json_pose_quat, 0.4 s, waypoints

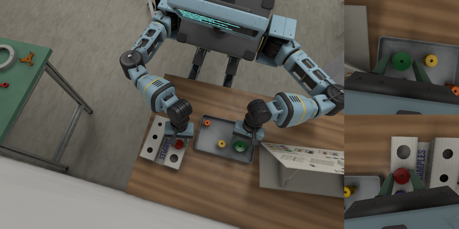R 655 -18 831, 33 9 -94, 27 -96 0, 43. L 572 233 815, 41 -1 -91, -3 -100 -1, 62. Base. Camera 887 71 1792, -34 -16 -93, -34 94 -3
{"right": {"position": [0.655, -0.018, 0.831], "rotation": [0.024, -0.975, -0.137, -0.171], "gripper": 0.043}, "left": {"position": [0.572, 0.233, 0.815], "rotation": [0.000, 0.978, -0.015, 0.208], "gripper": 0.062}, "base": [0.000, 0.000, 0.000]}

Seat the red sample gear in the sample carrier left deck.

{"right": {"position": [0.655, -0.018, 0.829], "rotation": [0.023, -0.976, -0.137, -0.169], "gripper": 0.057}, "left": {"position": [0.572, 0.232, 0.815], "gripper": 0.013}}
